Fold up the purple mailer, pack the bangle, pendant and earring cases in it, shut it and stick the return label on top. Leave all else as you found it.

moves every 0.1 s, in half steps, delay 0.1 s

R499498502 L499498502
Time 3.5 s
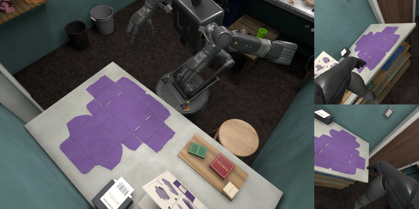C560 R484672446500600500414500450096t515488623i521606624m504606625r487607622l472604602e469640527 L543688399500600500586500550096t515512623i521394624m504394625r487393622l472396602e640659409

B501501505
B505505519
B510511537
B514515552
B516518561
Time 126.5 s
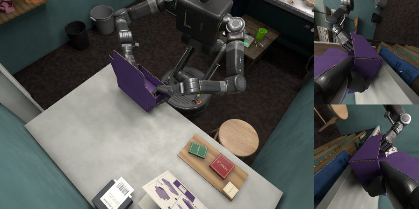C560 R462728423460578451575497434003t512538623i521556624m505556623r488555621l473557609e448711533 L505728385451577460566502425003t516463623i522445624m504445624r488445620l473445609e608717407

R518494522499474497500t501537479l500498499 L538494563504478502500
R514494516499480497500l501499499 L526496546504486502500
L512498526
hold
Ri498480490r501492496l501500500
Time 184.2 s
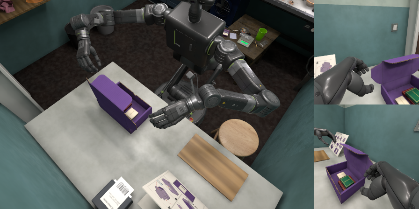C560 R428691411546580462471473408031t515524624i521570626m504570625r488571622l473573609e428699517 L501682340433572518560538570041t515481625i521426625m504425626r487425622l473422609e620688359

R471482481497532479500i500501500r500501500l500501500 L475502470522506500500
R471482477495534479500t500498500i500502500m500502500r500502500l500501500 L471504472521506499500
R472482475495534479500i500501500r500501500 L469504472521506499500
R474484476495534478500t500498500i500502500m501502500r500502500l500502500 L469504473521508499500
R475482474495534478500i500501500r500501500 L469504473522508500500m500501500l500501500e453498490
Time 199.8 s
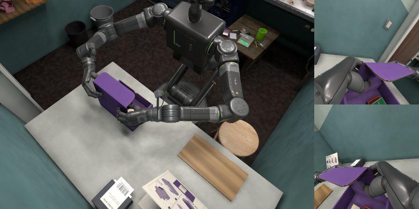C560 R439695377572544447445489417011t516538622i521563624m504565624r487563622l473565609e431708495 L465695356435544562573511568012t515463622i521436624m504435624r488436621l472434609e590695355

Rt500506498m500498500r500498500l499498500 Lt501492497i499508498m500503499r500502500l500502500
Rt499499501i500498500m500500501r500498500 Lt500492497i499508498m500503499r500502500l500502500
Rt500497501r500498500l500498500 Lt499500500i499504499m500501500r500502500l500502500
Rt500498501i500498500m500500501r500498500l500498500 Lt499504502i500502500m500499501e496510500
Rt500501500m500499500 L502498501r500501500l500501500e490526502
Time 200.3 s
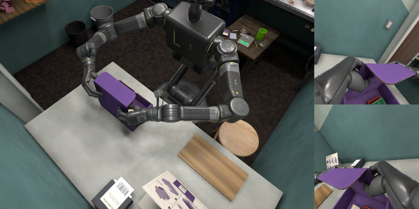C560 R439695377572544447445489417010t516537622i521562624m504563624r487560622l472562609e431708495 L465695356435544562573511568007t515460621i521438624m504439623r488439622l473437609e590695355

Lt500501501e486540506
Rr500499500l500499500 Lt500498500m500501501r500502500l500502500e482548509
Le479550510
Rl500499500 Le477550511
Rt499501500 Lt500499500i500503500r500501500l500501500e476546513
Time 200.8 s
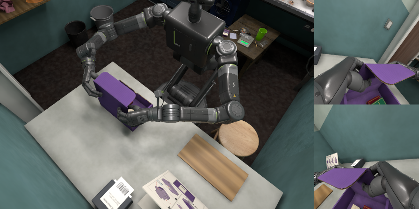C560 R439695377572544447445489417010t516537623i521562625m504562624r487559622l472561609e431708495 L465695355435544562573511568010t515463623i521438625m504439625r488441622l473440609e587706356

Ll500501500
Rt499500500i500499500r500499500 Lt500501500i500502500r500502500
L501498503t500499500l500501500
Lt500499500m500501500
Rm500500501 Lt500499500
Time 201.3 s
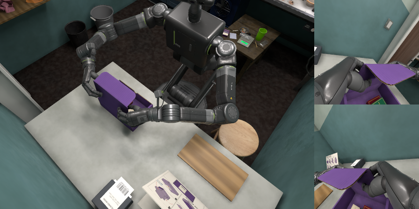C560 R439695377572544447445489417011t515535623i521562625m504562624r487558622l472560609e431708495 L465695355435544562573511568011t515465624i521438625m504439625r488442622l472441609e585710357

Lt499500500i500501500
R504502504496500504500t500502500l500499500 L504500506494500504500t500501500
R511506514484500514500m500499500 L513506515484500514500m500499500
R520510523473500522500 L520510523473500522500
R524512528469500527500t499501500i500498500r500499500l500499500e506536543 L522514527470500525500
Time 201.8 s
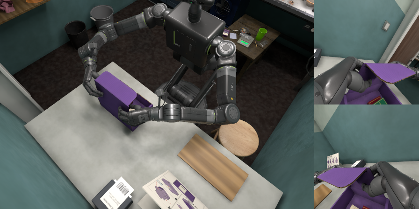C560 R440696379570545444446481418011t515535623i521562625m504562625r487558622l472559609e431709497 L466696357433544559572520567014t515467624i521438626m504439625r488442622l472441609e587711358

R524512528469500527500t499500500 L522512529469500527500
R522514527469500527500t499499500 L522514527469500527500
R522516524469500527500i500498499r500498499 L522516527469500527500i500501500
R522518522469500527500 L521518526469500527500
R521520521469500527500 L519520525469500527500
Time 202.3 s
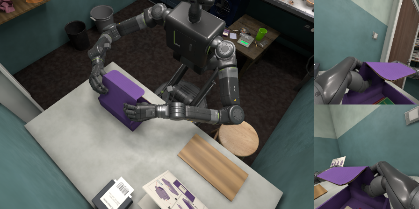C560 R445699384559543432454449427013t515534624i521563625m504561625r487558622l473559609e433719507 L471699362423543547564552557014t515467624i521437626m504438625r488442622l472441609e596719361

R521522521469498527500t500500501i500498500r500499500 L517522524469500527500t499500500
R517522520472496524500t500500501i500499500 L517522520472504524500i500501500r500501500e511552528
R512520517480488519500t500501500i500499500r500499500 L513520513479512516500t500499500i500501500r500501500e491564536
R504516511490480511500t500501499i500500499m500501500r500500499 L511514505488520507500t500501500i500499500m500499500r500499500l500499500e474560534
R496508507503470504500t500500499i500501500r500501500l500502500 L508508497496530498500t500501500i500498500m500498500r500498500l500498500e463534520
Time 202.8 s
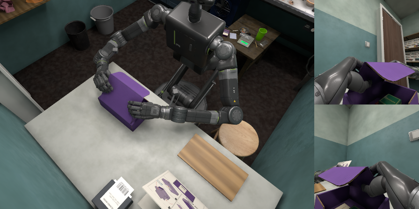C560 R448704389556538427471426439016t515532625i521564626m504562625r487558622l473559609e443736507 L475704366418538543555574539017t515468624i522436626m504438625r487441622l472441609e598733368

R491504505512464499500t500502499i500498500m500499500r500499500l500499500 L506504492503536490500t500499500i500500499m500499500r500500499l500499500
R489502504515460496500t500501500i500498500m500499500r500499500l500501500 L504500491504538487500t500499500i500500499r500500499l500499500
R487504505515460496500t500497499i500503499m500504499r500504499l500505500 L505502489504538487500t500503499i500497499m500496499r500497499l500496500
R486504506514462498500t500493500i500506499m500507499r500508499l500508500 L509502487504538487500t500506499i499495500m500494500r501494499l500491500
R479504507515462501500t500497499i499502499m500503499r501507499l500508500 L511502478501540485500t500502499i499499500m500497500r500492499
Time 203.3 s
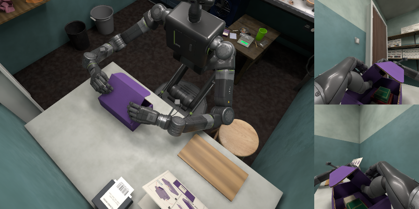C560 R446706391576544452492434426026t515527624i521570626m504568625r487564622l473564609e440730496 L477706364440543567571567521028t515474624i522430626m504432625r488436622l472436609e587731367

R466504510513462504500t500499500r501506499l500505500 L515504470496540485500r500494500
R466504510511468505500t501506499m500499499r501499500l500501500 L516504468496532489500t500495499i500504499r500501500l500502500
R480502508506482505500t501509499i500496500m500498500r500497500l500499500 L512502481496518494500t500492499i500505499m500502499r500505500
Ri500496499r500496500 Li500505499r500505500
hold
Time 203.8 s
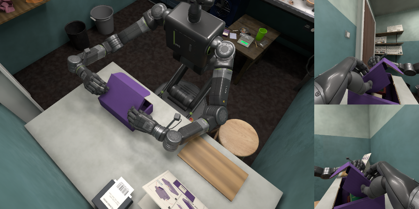C560 R440707393583549473510439421023t516532623i521570626m504569625r488566621l473567609e438721485 L480707359459548577579561503024t515470623i521431626m504432625r488435621l472434609e578723364

R503498504500500500500i500496499m500497499r500498500l500499500 L503498504i500505499
Rm500498499 Lm500501500r500501500l500501500
hold
R502498501 L502498501i500503499
Rt499503499l500499500 L506496496t500499500i500501500l500499500
L512492490t500501500i500499500m500499500r500499500
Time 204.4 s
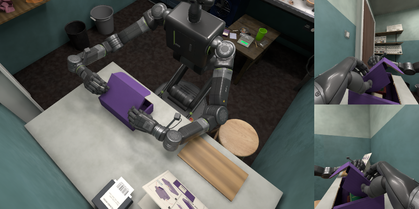C560 R441707393583549473510439421021t516532623i521569625m504568625r488564621l473566609e438721485 L480707359459549577579561503023t515469624i521431625m504432625r488437621l472435609e578723364

L515488487t500502500i500498500m500498500r500498500l500498500
Ri500496500 L518486487t500501500i499500500m500499500r500499500l500499500
Rt500502500 L517484488t500507500i500496500m500496500r500492500l500492500
Ri500496499 L518476487t500507501i500497500
L521448486t500512501i500492500m500491500r500489500l500489500
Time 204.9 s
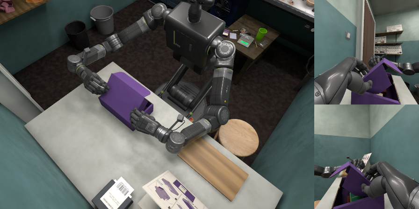C560 R440707393583549473510439421020t515533623i521569626m504568625r488564621l473565609e438721485 L484704356459549577579561503030t515473624i521428625m504429625r488431621l472429610e580721362

Rt500503499m500498500r500499500l500499500 L522424491497496496500t500511501i500492500m500491501r500490500l501490500e513460482
Rt500502499 L513418513491486491500t500509500i500494500m500494500e533458478
Rt500501500 L502430537485476486500
Ri500497500m500499500 L492446552480472481500
L489452555478470480500
